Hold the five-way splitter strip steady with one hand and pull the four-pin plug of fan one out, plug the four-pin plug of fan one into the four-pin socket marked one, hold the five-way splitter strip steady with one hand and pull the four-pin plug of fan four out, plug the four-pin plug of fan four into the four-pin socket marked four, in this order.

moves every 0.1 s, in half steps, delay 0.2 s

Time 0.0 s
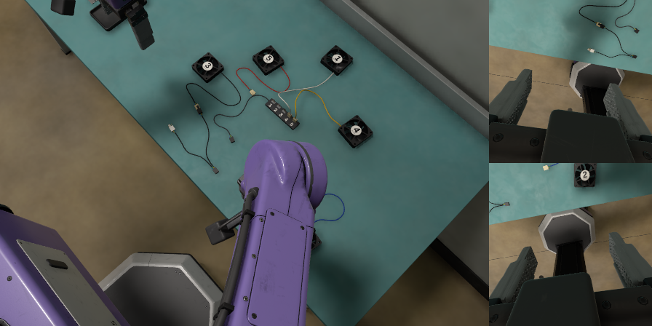C572 R511660279500600500568500427094e493572203 L447656366500600500568500427094e375585326

hold
R500502500 L500502500
R500510500e500510500 L500510500e500510500
R500524500e500524500 L500522500e500524500
R500538500e500538500 L500536500e500538500
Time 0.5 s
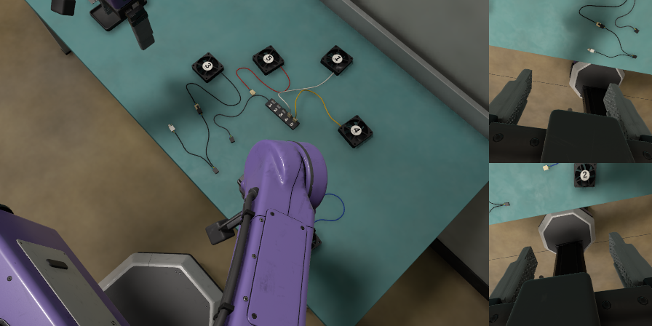C572 R511660279500600500568500427094e493572203 L447656366500600500568500427094e375585326

R500548500e500546500 L500548500e500546500
R500558500e500550502 L500558500e500550502
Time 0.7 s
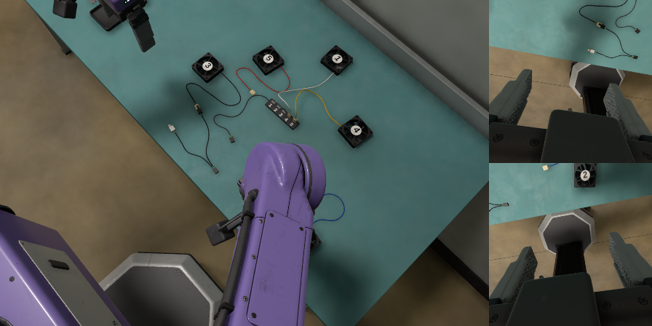C572 R511663279500600500568500427094e493575203 L447660366500600500568500427094e375588326

R500562498e502552504 L500564500e500552502
R500558498e502552502 L500558500e500552502
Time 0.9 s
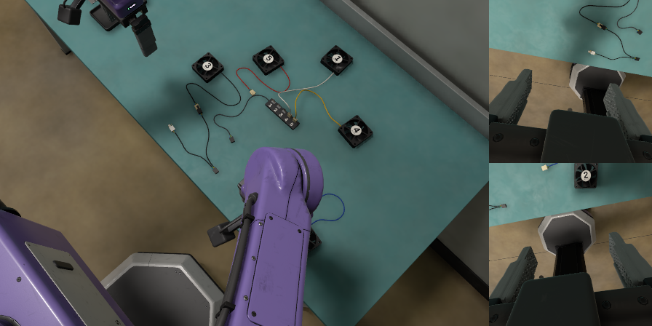C572 R511668279500600500568500427094e493580204 L447664366500600500568500427094e375592326

R500554500e500552500 L500554500e500552500
R500550500e500552500 L500550500e500552500
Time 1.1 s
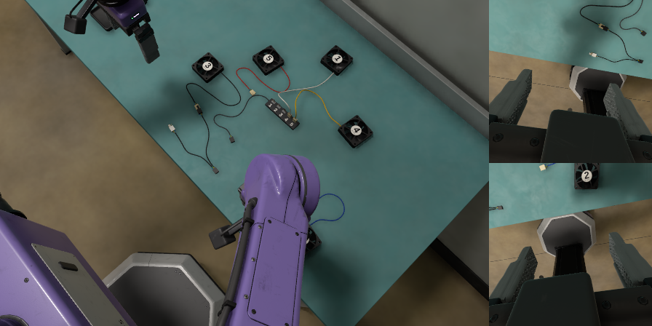C572 R511672279500600500568500427094e493582204 L447669366500600500568500427094e375595326

R500548500e498552500 L500548498e500552500
R500550500e500552500 L500550500e500552500
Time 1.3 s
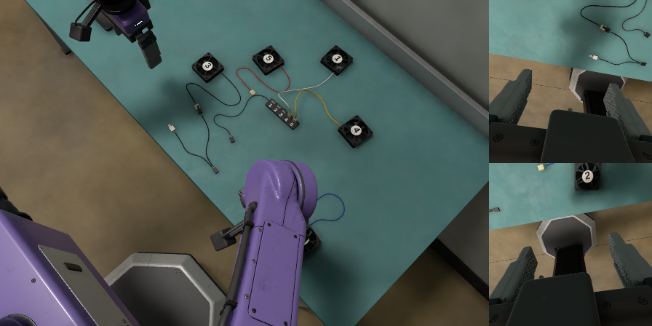C572 R511678279500600500568500427094e494589204 L447675366500600500568500427094e375602326

R500552500e500552500 L500552500e500552500
R500552500e500552500 L500552500e500552500
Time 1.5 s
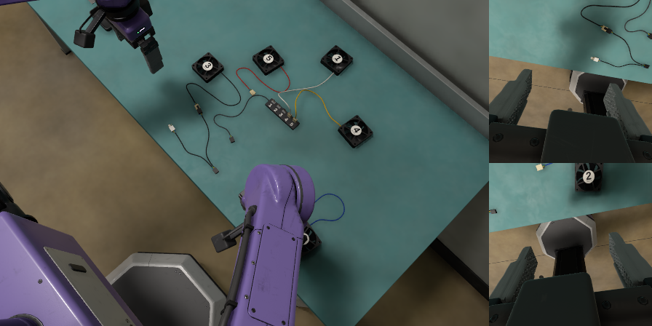C572 R511681279500600500568500427094e494591204 L447678366500600500568500427094e375604326

R500552500e500552500 L500552500e500552500
R500552500e500552500 L500552500e500552500
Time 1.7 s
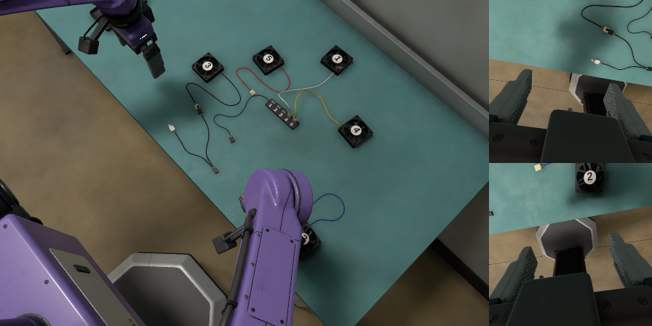C572 R511687279500600500568500427094e494598204 L447683366500600500568500427094e375611326

R500552500e500552500 L500552500e500552500
R500550500e500552500 L500550500e500552500
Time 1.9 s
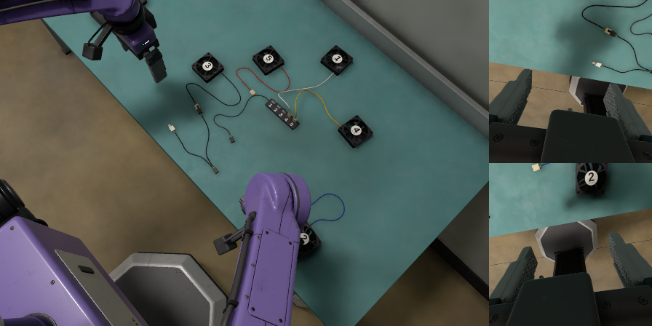C572 R511691279500600500568500427094e494602204 L447688366500600500568500427094e375615326

R500550500e500552498 L500548500e500552500
R500550500e500552498 L500548498e500552498
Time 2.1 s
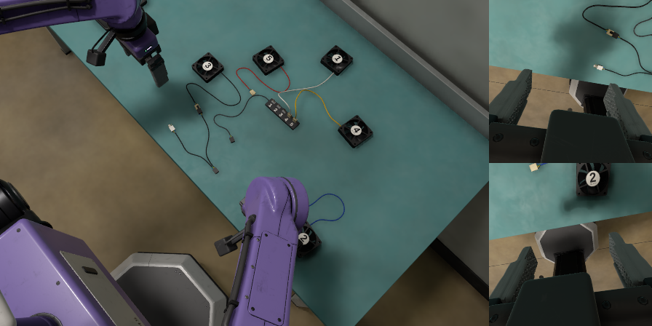C572 R511696279500600500568500427094e494607204 L447693366500600500568500427094e375620327

R500552498e500552498 L500552498e500552500
R500552498e500552500 L500554500e500552500
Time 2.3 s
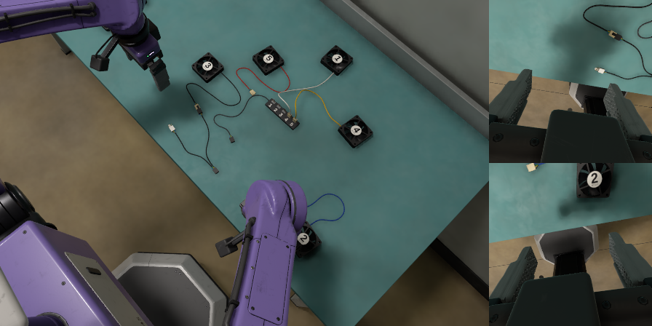C572 R511699279500600500568500427094e494609204 L447696366500600500568500427094e375622326

R500552500e500552500 L500552500e500552500
R500546500e498552498 L500546500e500552498
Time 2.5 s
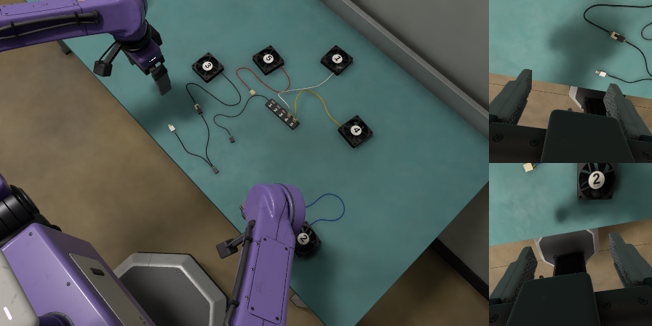C572 R511704279500600500568500427094e494614204 L447700366500600500568500427094e375626326

R500534500e498548496 L500534500e500546496
R500520500e498532496 L500520500e500532498
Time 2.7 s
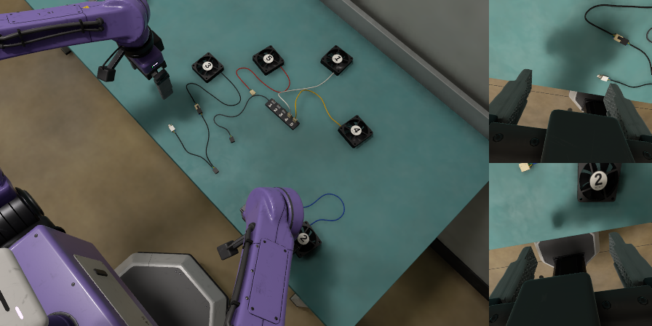C572 R511709279500600500568500427094e494620204 L447706366500600500568500427094e375633326

hold
hold
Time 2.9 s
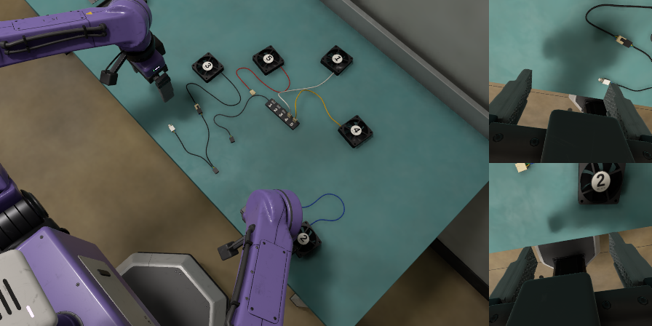C572 R511711279500600500568500427094e493623204 L447708366500600500568500427094e375635326

hold
hold
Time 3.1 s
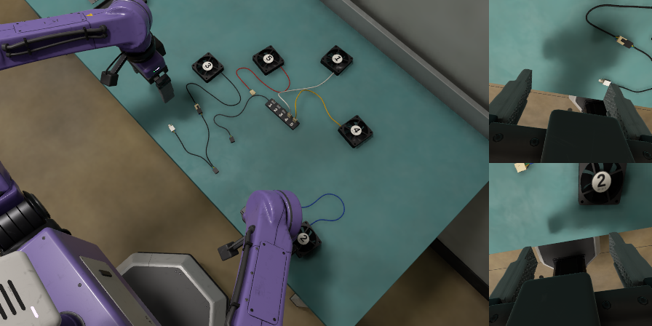C572 R511712279500600500568500427094e493625203 L447708366500600500568500427094e375637326

hold
R507512526508490494500e522508505 L524508495494514494484
R513522558518478486500e540516515 L552512489490530486468
R522534600529464475500e539520537 L590510484483552476500
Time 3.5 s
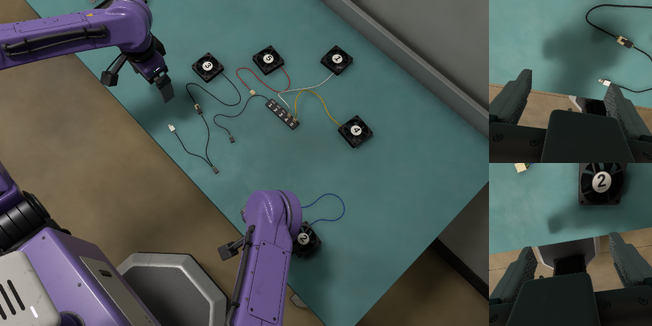C572 R511712279500600500568500427094e493624203 L447708366500600500568500427094e375637326

R529536629539454465500e519518554 L614502479481566468484
R531528645543448457500 L628490477479574462500
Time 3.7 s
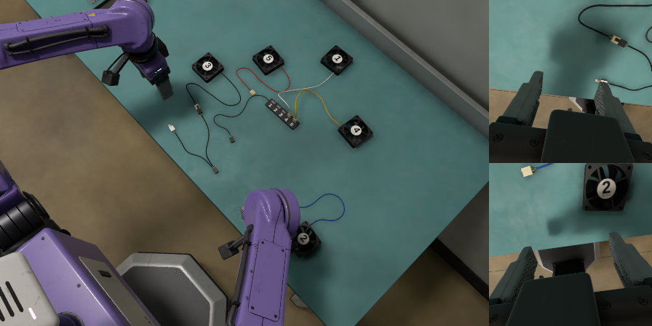C572 R511713282503600504572500430094e496626204 L450709365503600497563496422062e376639328

R530512651543444451500 L631484475481576456484
R529492649541446445500 L632484477485574452500
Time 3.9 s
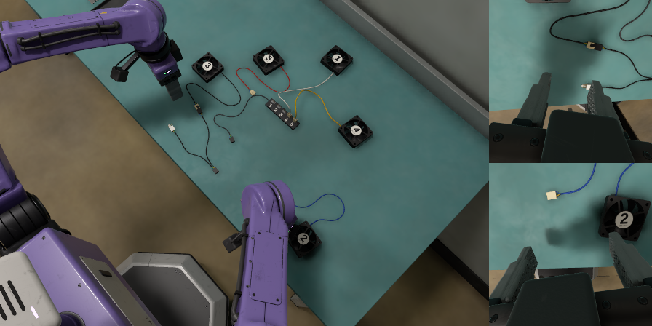C572 R514717292511598514580500440094e499627209 L459710363509599491547487413046e379642333

R525480639537450445500 L624490479489570450500
R514480598527466459500e479512542 L586494486493548464500
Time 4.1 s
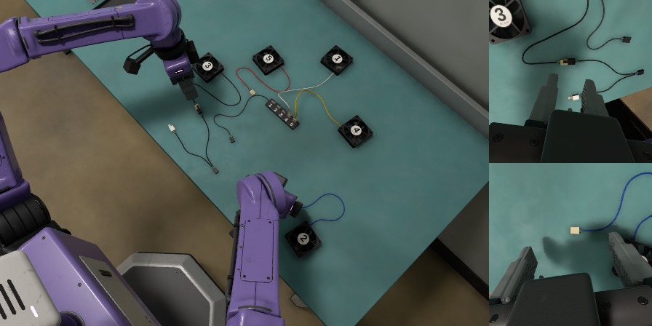C572 R517718305521594529588495453094e498629215 L471708361518597481524477406030e384646338

R505488550e528516513 L544498493
R500496514506494494500e570520488 L514498496500506492500
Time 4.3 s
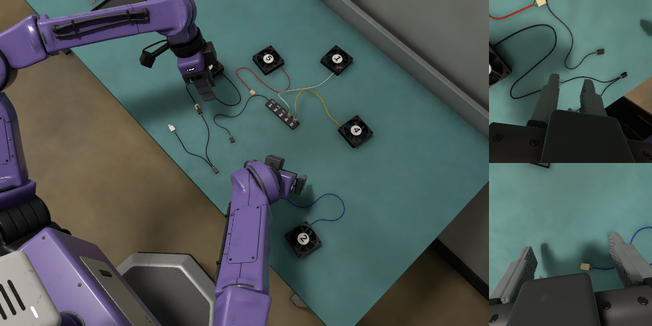C572 R520717318530585542593484466094e493630222 L482707359526593472500471404030e390651341

Re584528484 L504498496
Re592538484
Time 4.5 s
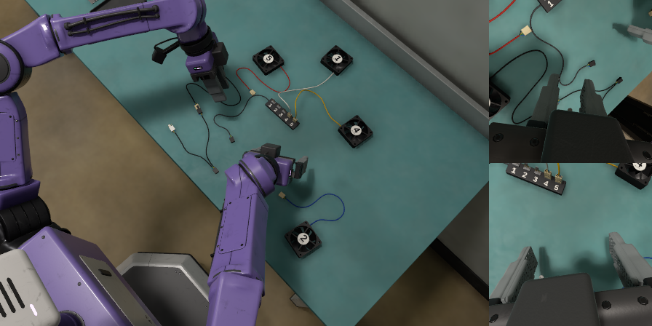C572 R520716324534580549593477472094e494631224 L487707359530590468488470405030e393653343

Re596548484 L500500502500500500484
R507494528508492486500e566544504 L526502497500514488500
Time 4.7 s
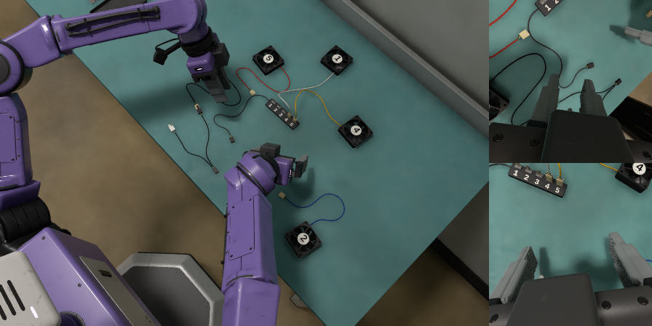C572 R520716324534580550593477473094e501633222 L487707358531590468487471405030e393653343

R514486570517478464500e519530534 L568504490499536470500
R516482608525466443500e471518563 L604510486499556450500
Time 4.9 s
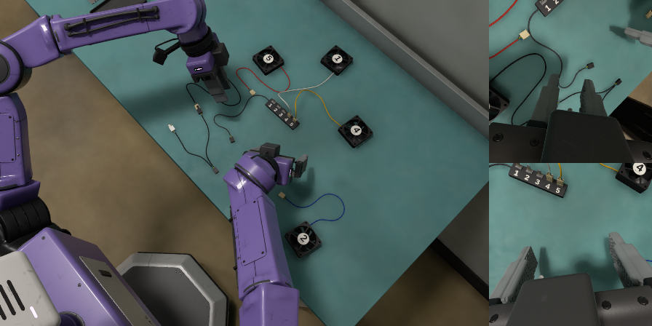C572 R520716324534580550593477473094e509637221 L487707358531590468487471405019e393653343

R511482622526462431500e450518579 L620516487501562440500
R507488614524466431500e450524577 L616520489503558438500
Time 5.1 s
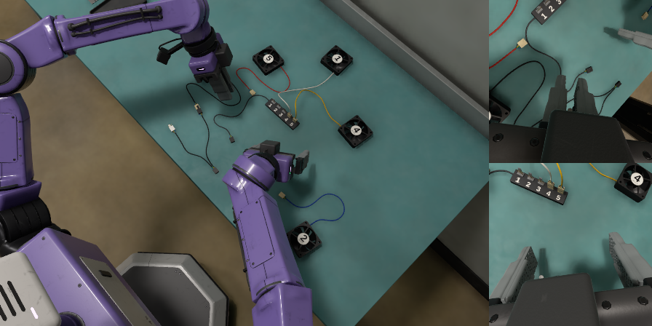C572 R522715328538575554593471476094e513640222 L491707357534588466478472407014e395655344

R502490596522472433500e458532573 L604518490505550442500
R498494572517478446500 L584516490505540450500
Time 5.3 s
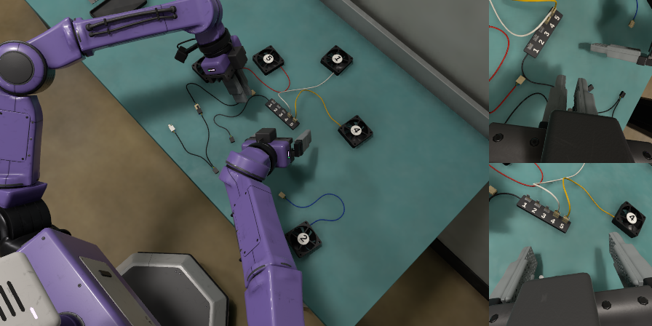C572 R523713339545563564588455483094e509642229 L501708356541581458456477413014e402661347

R495496552513486458500 L562514493503528462500
R497498532507492474500 L538510497503516476500
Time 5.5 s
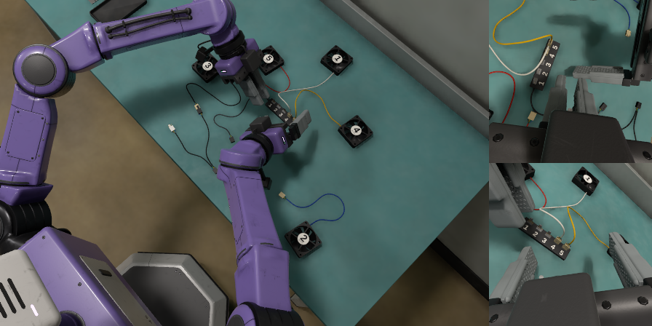C572 R524713348550549572578439487094e506644236 L511710355547574451439487422014e408667348

L518504500502508488500
hold
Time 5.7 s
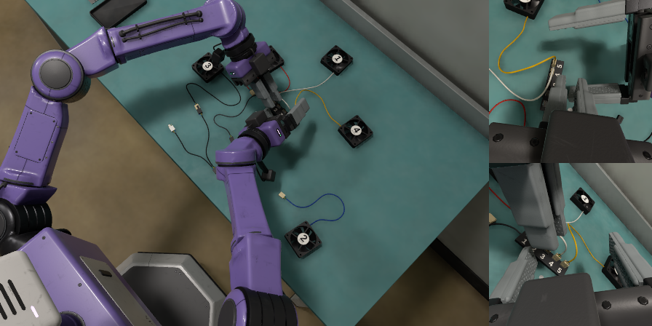C572 R523712353552539576570429489094e504647240 L517711354550568447430496428014e413672348

L502498498500500498500
hold
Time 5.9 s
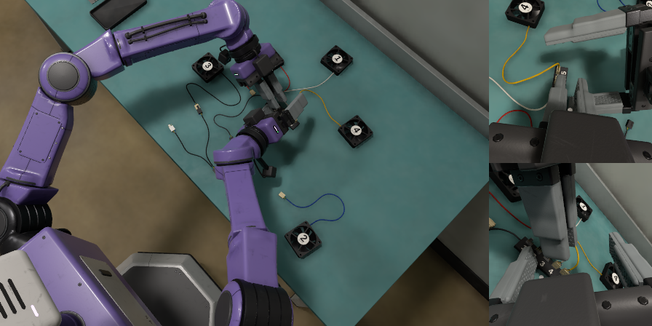C572 R523712355553535577566426488094e503648242 L519712354552566446428500431014e415674348

L500500500
hold
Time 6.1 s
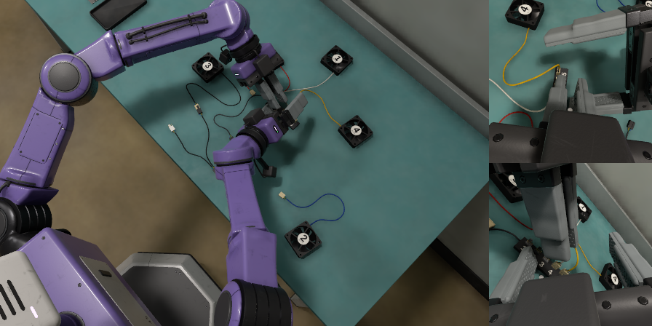C572 R523712355553535577566426488094e503648242 L519712354552566446428500431014e415674348

R504500506500498500500 L498502498
R510502516 L496504494500498500500
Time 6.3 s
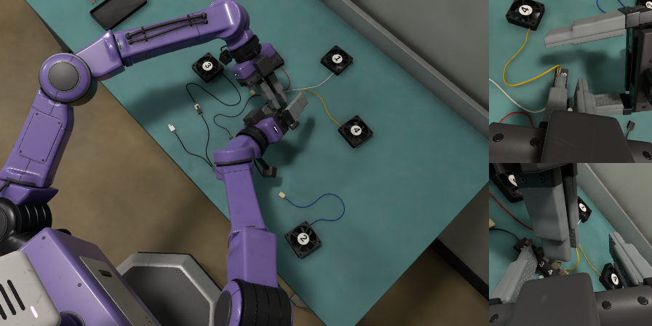C572 R523712355553535577566426488094e503648242 L519712354553566446428500431014e415674348

R514508520500496500500 L496510494
R512518518500496500500 L500514494
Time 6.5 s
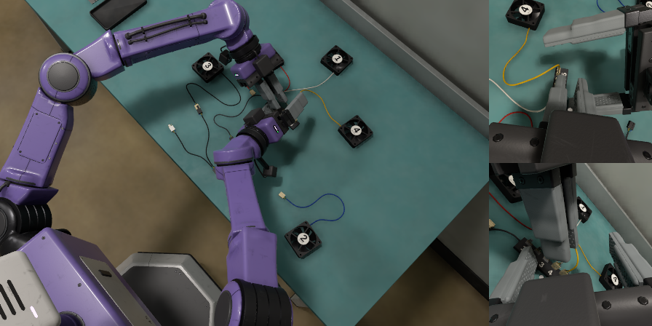C572 R523712356553535578566426489094e503648242 L519712354553566446428500430014e414674348

R508524512 L504518496
R504528506 L510518498
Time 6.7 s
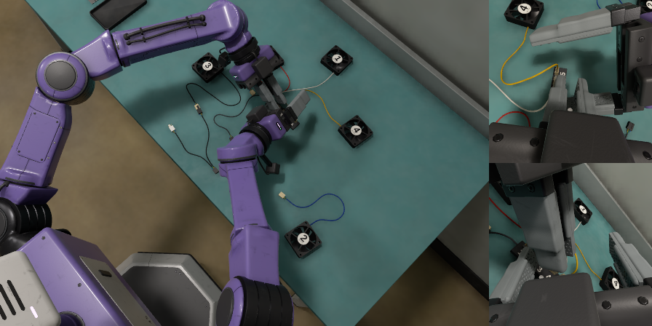C572 R525713358552535578566426490094e504651243 L519713353553566446429500430014e413674349

R502526504 L516514502
R502530502 L524510509
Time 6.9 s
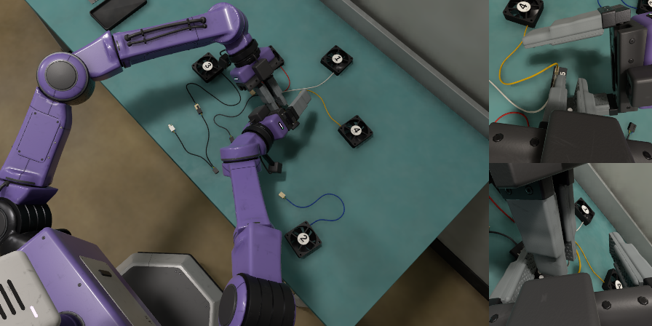C572 R525715358551535579566426490093e504652244 L519714353553566446429500430014e413674349

R504532504 L532510511
R504532504 L532514511
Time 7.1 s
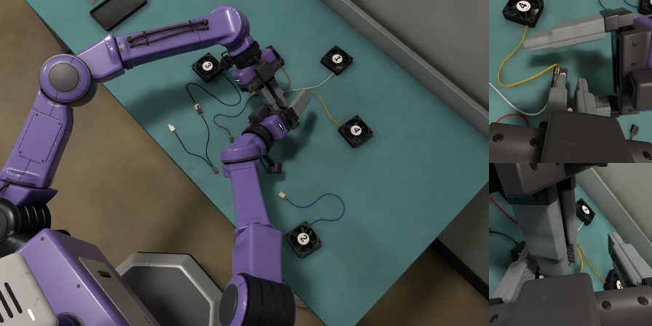C572 R525715358551533579566426489091e505653245 L521715353553566446429501430014e416675348

L528520505
L524524499
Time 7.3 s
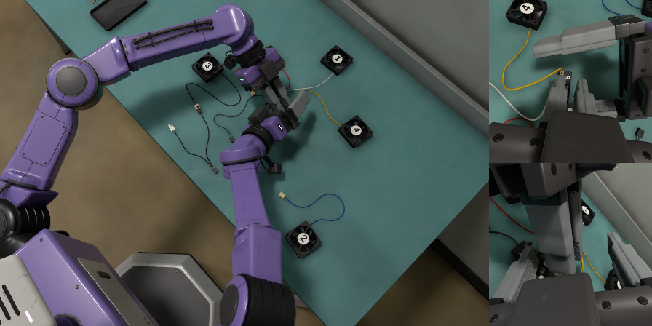C572 R525715358551533580566426488090e505653245 L523715354553566446429501430014e418676347

L520528496
L516528494
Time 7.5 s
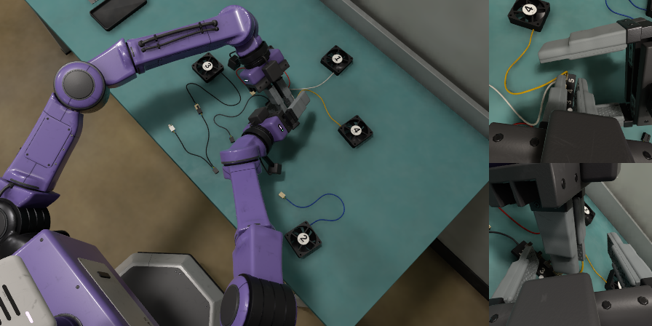C572 R525715358551533580566426488090e505653244 L525717354553566446429501430014e421677346

L512524496
L508520500
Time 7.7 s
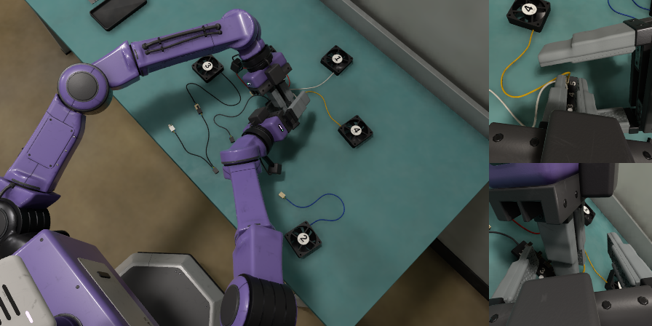C572 R525715358551533580566426488090e505653244 L526719353553566446429501430014e422678346

L506514502
hold
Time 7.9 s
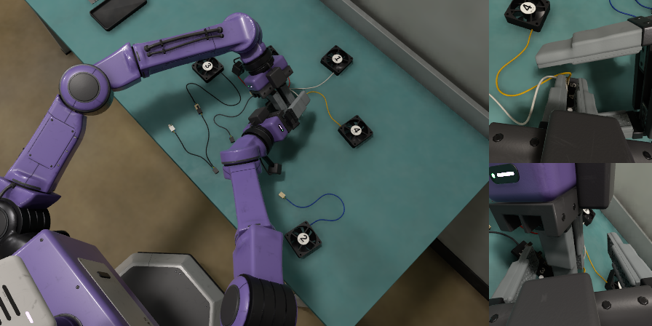C572 R525715358551533580567426488090e505653244 L527720352553566446429501430014e423679346

hold
hold
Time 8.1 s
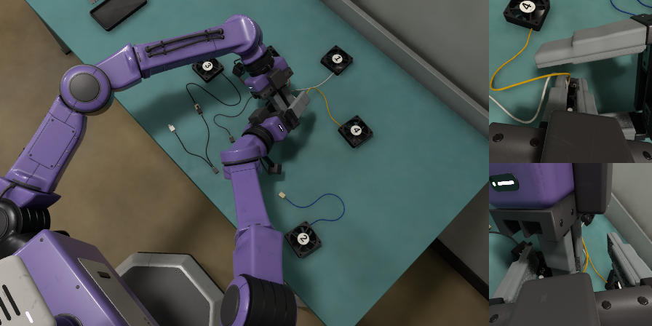C572 R525715358551533580567426488090e505653244 L527721352553566447429501430014e423679346

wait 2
L506508506
L506510508
L508510508
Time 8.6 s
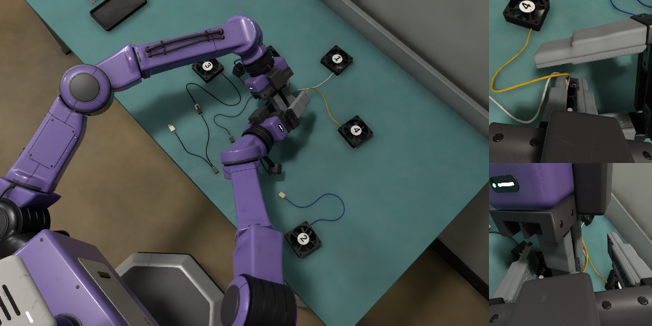C572 R525715358551533580567426488090e505653244 L527721352553566447429501430014e423679346

L506508508
hold
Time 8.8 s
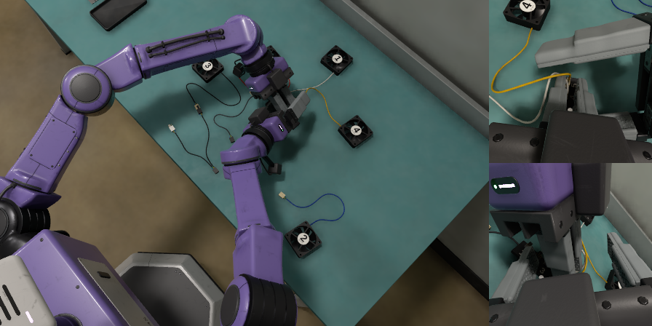C572 R525715358551533580567426488090e505653244 L527722352553566447429501430014e423679346

hold
hold
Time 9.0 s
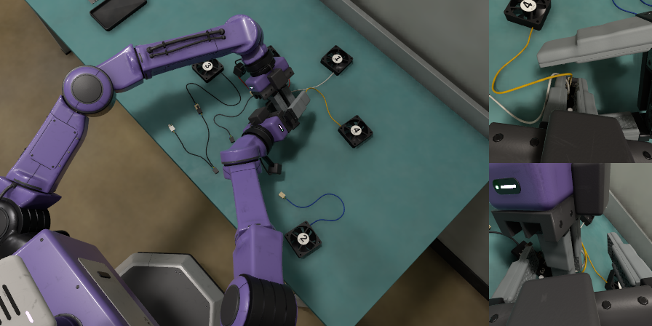C572 R525715358551533580567426488090e505653244 L527722352553566446429501430014e424680346

hold
L506506506500500500486
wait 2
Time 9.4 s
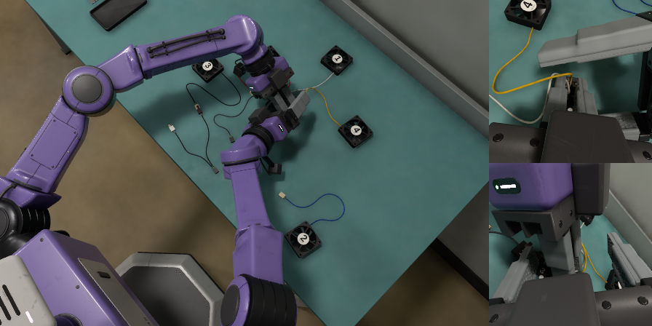C572 R525715358551533580567426488090e505653244 L527722352553566447429501430014e424680346

hold
hold
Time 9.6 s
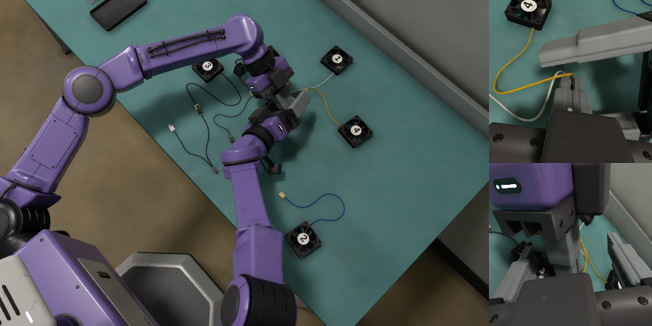C572 R525715358551533580566426488090e505653244 L528722352553566447429501430004e424680346

L504500506
L504494506
L504486506
L504480506
R504524504 L500480508498500500500
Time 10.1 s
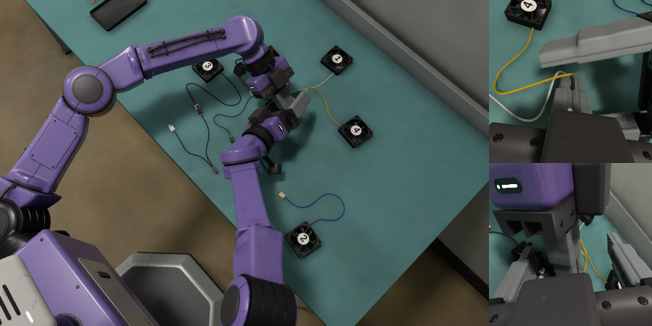C572 R525715358551533580567426488090e505653244 L528722352553566447429501430004e424680345

R504516504 L494492512
R504502504 L492500516
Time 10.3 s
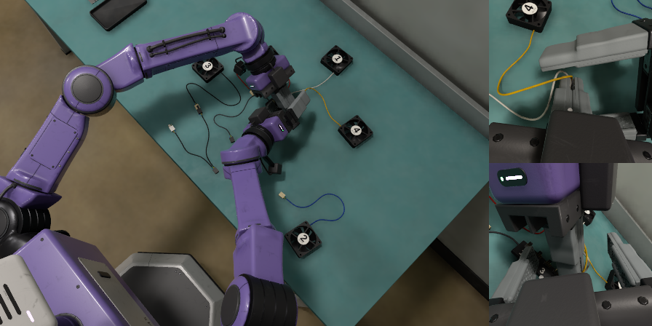C572 R525715358551533580567426488090e505653244 L528719352553566447429501430004e424678345

R500490502 L488502518
R488486492 L482502520
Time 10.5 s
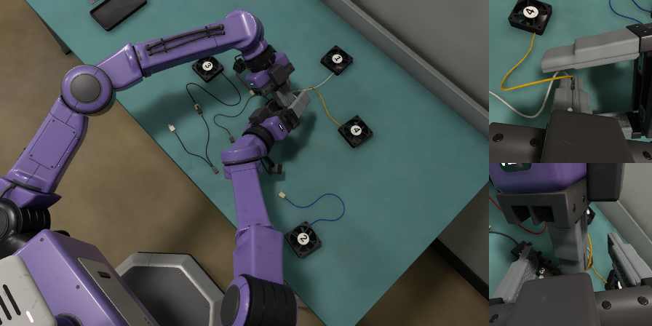C572 R525715358551534579567426489092e505653244 L527718353553566446429500430004e423678345

R476486483500500498500 L477500525
R469490477 L467498533
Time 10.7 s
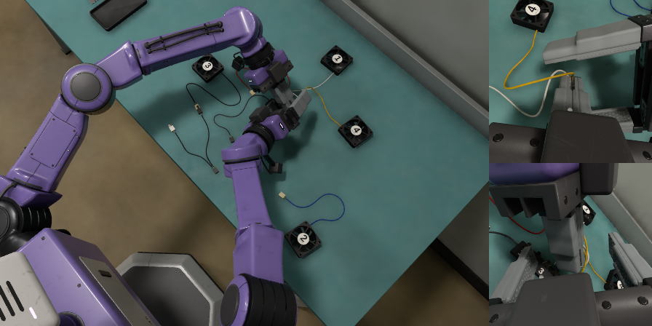C572 R526715359551535579567426490094e504652244 L527718355553566446429500430004e423678346

R476496481 L461500539
L467506533
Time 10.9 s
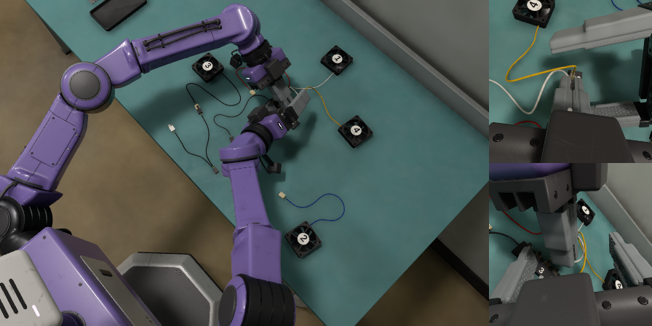C572 R524714358551535579566426490094e503650243 L525718357553566446429500430004e422678346

R496502496 L479510523
L490508508
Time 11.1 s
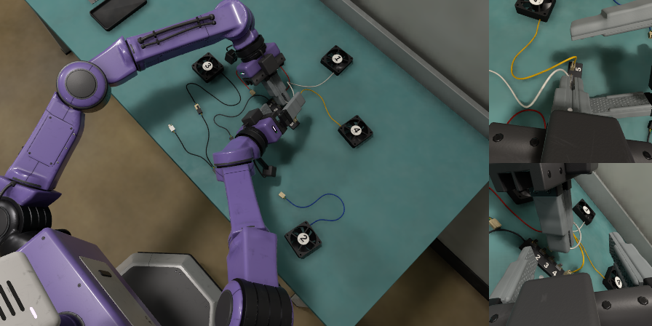C572 R521713356551534579566426490094e503649242 L522718360553566446429500430004e420678347

hold
hold
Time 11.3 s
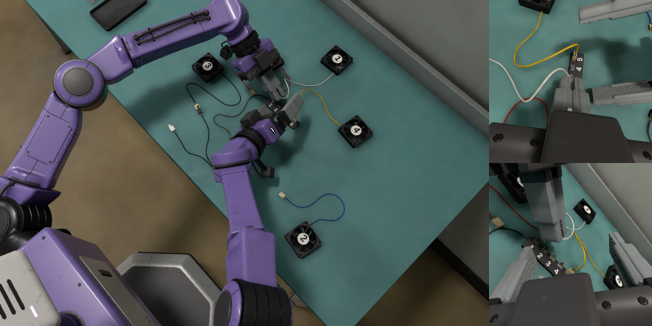C572 R521713355551534579566426490094e503648242 L519719362553566446429500430004e419679348

hold
hold
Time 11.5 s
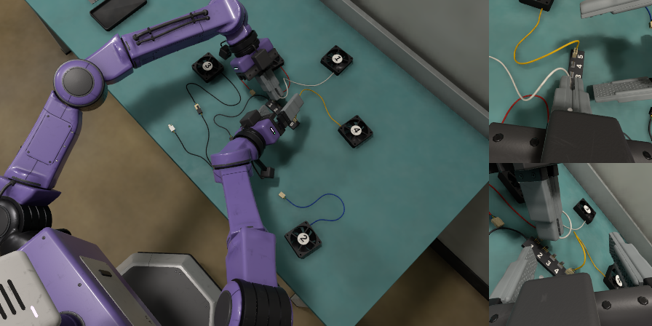C572 R521713355551534579566426490094e503648242 L519719363553566446428500430004e418679348

hold
L500500498
L498498496
L496496496
hold
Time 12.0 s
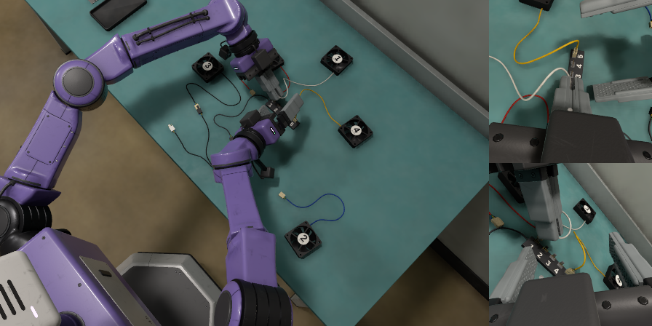C572 R521713355551534579566426490094e503648242 L519719363553566446429500430004e418679348

L498498498
L500500498
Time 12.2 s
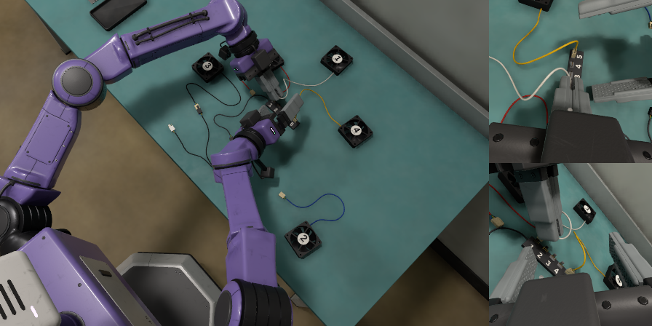C572 R521713355551534579566426490094e503648242 L518719362553566446429500430004e418679348

hold
hold
